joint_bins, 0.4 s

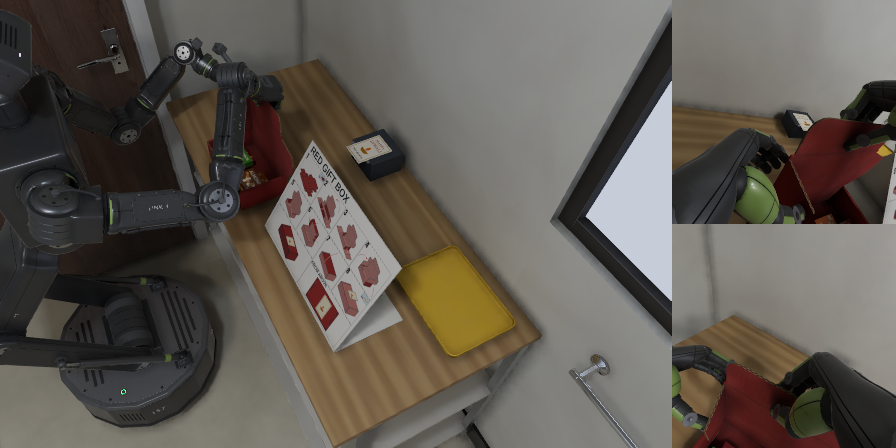R joints 71 7 -49 83 44 -85 54, 577 63 235, -4 33 -94, 99 16 1, 0, tips 18 38 124, 27 51 126, 4 50 124, -12 48 122, -27 49 110. L joints 30 14 6 99 58 -80 31, 557 151 173, 2 -85 -53, -100 -2 0, 53, tips 14 -10 124, 21 -78 126, 4 -79 125, -12 -79 122, -27 -81 109. Torso joints 394. Base. Camera 225 -1043 1188, 29 54 -79, 90 -44 3

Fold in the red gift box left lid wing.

128 128 128 128 128 128 128 0 128 128 128 128 128 128 128 128 128 128 128 128 128 128 128 128 127 127 128 127 128 129 137 129 126 128 128 128 128 128 128 128 128 128 128 128 128 128 128 128 128 128
